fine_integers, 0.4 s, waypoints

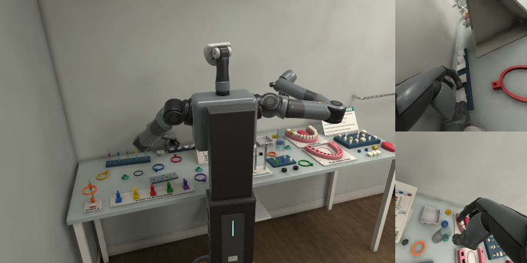R 419 -431 1182, 0 1 -100, 95 -32 0, 17, tips 17 23 124, 26 69 125, 6 44 75, -13 40 67. L 585 255 865, 0 -3 -100, -48 87 -3, 18, tips 18 -22 107, 26 -70 109, 6 -44 68, -13 -40 60. Base. Camera -1190 234 1754, 91 -8 -40, -11 -99 -4
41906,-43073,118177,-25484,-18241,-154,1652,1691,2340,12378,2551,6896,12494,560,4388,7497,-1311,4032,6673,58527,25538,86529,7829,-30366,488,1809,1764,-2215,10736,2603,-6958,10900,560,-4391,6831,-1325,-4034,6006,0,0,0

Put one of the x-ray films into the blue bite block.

41914,-43063,118179,-25485,-18241,-153,1642,1716,2286,12373,2589,6837,12495,560,4389,7508,-1319,4030,6627,58382,25667,88559,7831,-30365,494,310,1821,-2500,10672,2606,-6484,10710,560,-4493,6467,-1324,-4133,5877,24,0,2
